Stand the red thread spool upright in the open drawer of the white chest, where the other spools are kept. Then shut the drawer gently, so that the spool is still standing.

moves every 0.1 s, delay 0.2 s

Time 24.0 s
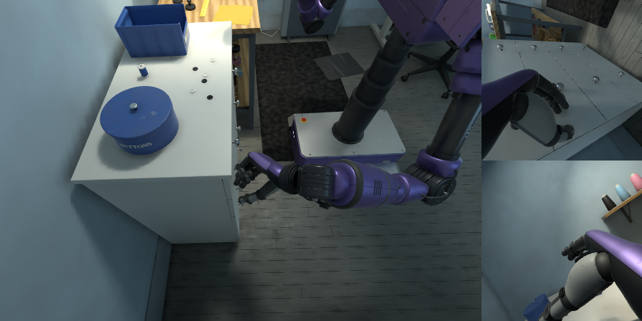C560 R506571488462512408413463531168t526482716i537682718m507683719r478684713l451681680e600680600 L494701334430568480510481402047t526454718i541382720m511380720r483430616l462432604e654679331

L516499502m500497501e505502503
L530496501m500503499e517503503
L541492501t500504500i500497500m500501498e526501502
L546487501t500512500i500488500m500492498e530499500
L547483502t500520500i500481500m500483499e529497498
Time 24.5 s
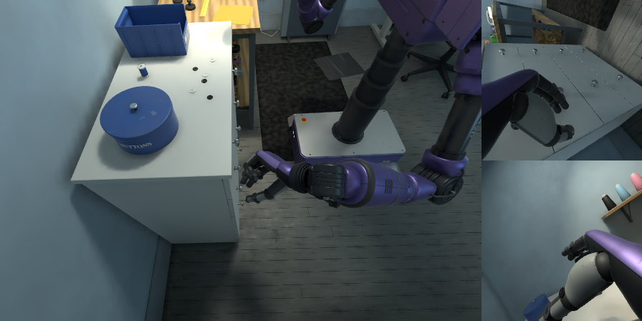C560 R506571488462512408412463531168t526482716i537682718m507683719r478684713l451681680e600680600 L501700334430568479510481402048t526454718i541382720m511377721r483430616l462432604e661680332

L545482502t500524500i500476500m500477500e526495497
L541483501t500526500i500475500m500475500e521494497
L531487500t500526500i500475500m500475500e512495496
L520492501t501525500i500478500m500475500e503497495
L510498501t501524499i500475499m500475499e494498494
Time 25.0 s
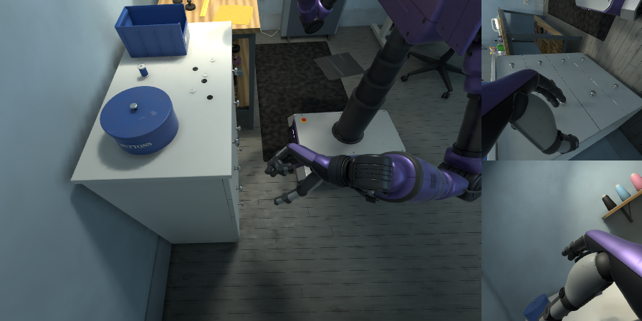C560 R506571488462512408413463531168t526482716i537682718m507683719r478684713l451681680e600680600 L527690335429567480510481402112t526487718i541349720m511349720r483430616l462432604e683679333

Lt500517499m500481500e489499494
L501500501t500511498i500491499
Li500497499m500496500
hold
hold
